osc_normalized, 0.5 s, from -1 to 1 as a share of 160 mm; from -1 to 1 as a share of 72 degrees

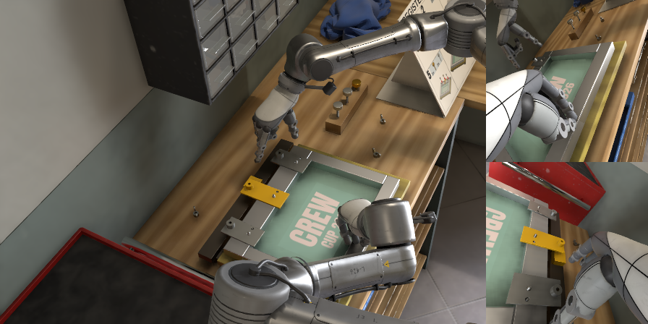R 702 -245 904, -1 3 -100, 47 88 2, 69, tips 9 -7 134, 17 109 135, 6 47 80, -11 43 72. L 435 -85 877, 1 -1 -100, -75 67 -1, 0, tips 18 -46 132, 24 -56 134, 6 -58 134, -11 -61 131. Base. Camera 222 631 1926, 38 -57 -73, -88 -45 -11

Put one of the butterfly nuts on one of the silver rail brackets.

[0.278, 0.446, 0.025, 0.001, -0.022, -0.354, 0.21, 0.019, 0.097, -0.031, 0.005, -0.107, -0.037, 0.000, 0.000, 0.000, 0.000, 0.000, 0.000, 0.000, 0.000, 0.000, 0.000, 0.000, 0.000, 0.99, 0.001, -0.024, -0.007, -0.004, 0.017, -0.002, 0.000, 0.006, -0.001, 0.000, 0.000, 0.000, 0.000, 0.000, 0.000]
